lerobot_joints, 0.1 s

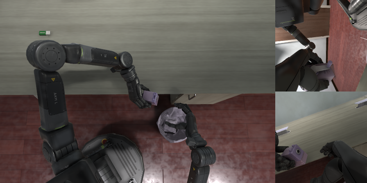R joints 59 14 -42 97 -111 65 -136, 502 104 883, -38 69 -61, 88 48 -1, 78, tips 15 0 124, 21 93 125, 4 94 125, -12 94 122, -28 95 107. L joints -29 129 6 107 15 54 -8, 448 228 859, 54 -57 -62, 73 69 0, 40, tips 15 -18 124, 21 -73 125, 5 -73 125, -12 -73 121, -27 -87 109. Torso joints 173. Camera 328 126 1782, 11 16 -98, 84 -54 0
{"right_j1.pos": 59.2, "right_j2.pos": 14.0, "right_j3.pos": -41.6, "right_j4.pos": 96.7, "right_j5.pos": -111.1, "right_j6.pos": 65.4, "right_j7.pos": -136.1, "right_grip.pos": 81, "right_thumb_x.pos": 15.1, "right_thumb_y.pos": 0.3, "right_thumb_z.pos": 124.5, "right_index_x.pos": 21.0, "right_index_y.pos": 92.8, "right_index_z.pos": 125.4, "right_middle_x.pos": 4.0, "right_middle_y.pos": 93.6, "right_middle_z.pos": 125.3, "right_ring_x.pos": -12.4, "right_ring_y.pos": 94.1, "right_ring_z.pos": 121.7, "right_little_x.pos": -28.2, "right_little_y.pos": 94.8, "right_little_z.pos": 107.1, "left_j1.pos": -28.7, "left_j2.pos": 129.4, "left_j3.pos": 6.0, "left_j4.pos": 106.8, "left_j5.pos": 15.3, "left_j6.pos": 54.5, "left_j7.pos": -7.9, "left_grip.pos": 42, "left_thumb_x.pos": 14.5, "left_thumb_y.pos": -18.2, "left_thumb_z.pos": 124.3, "left_index_x.pos": 21.2, "left_index_y.pos": -73.2, "left_index_z.pos": 125.1, "left_middle_x.pos": 4.6, "left_middle_y.pos": -73.5, "left_middle_z.pos": 125.1, "left_ring_x.pos": -12.2, "left_ring_y.pos": -73.2, "left_ring_z.pos": 121.4, "left_little_x.pos": -27.5, "left_little_y.pos": -86.8, "left_little_z.pos": 109.4, "t1.pos": 173.4}

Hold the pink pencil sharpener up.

{"right_j1.pos": 59.1, "right_j2.pos": 12.6, "right_j3.pos": -42.9, "right_j4.pos": 95.7, "right_j5.pos": -111.8, "right_j6.pos": 64.7, "right_j7.pos": -136.8, "right_grip.pos": 81, "right_thumb_x.pos": 15.2, "right_thumb_y.pos": -0.2, "right_thumb_z.pos": 124.2, "right_index_x.pos": 21.0, "right_index_y.pos": 93.0, "right_index_z.pos": 125.4, "right_middle_x.pos": 4.0, "right_middle_y.pos": 93.4, "right_middle_z.pos": 125.3, "right_ring_x.pos": -12.5, "right_ring_y.pos": 93.5, "right_ring_z.pos": 121.7, "right_little_x.pos": -28.2, "right_little_y.pos": 94.8, "right_little_z.pos": 107.1, "left_j1.pos": -33.9, "left_j2.pos": 132.9, "left_j3.pos": 10.5, "left_j4.pos": 101.8, "left_j5.pos": 12.5, "left_j6.pos": 63.1, "left_j7.pos": -10.3, "left_grip.pos": 26, "left_thumb_x.pos": 14.6, "left_thumb_y.pos": -51.2, "left_thumb_z.pos": 114.3, "left_index_x.pos": 20.6, "left_index_y.pos": -55.0, "left_index_z.pos": 120.4, "left_middle_x.pos": 4.1, "left_middle_y.pos": -64.0, "left_middle_z.pos": 122.1, "left_ring_x.pos": -12.4, "left_ring_y.pos": -67.7, "left_ring_z.pos": 120.8, "left_little_x.pos": -27.5, "left_little_y.pos": -86.8, "left_little_z.pos": 109.4, "t1.pos": 174.3}
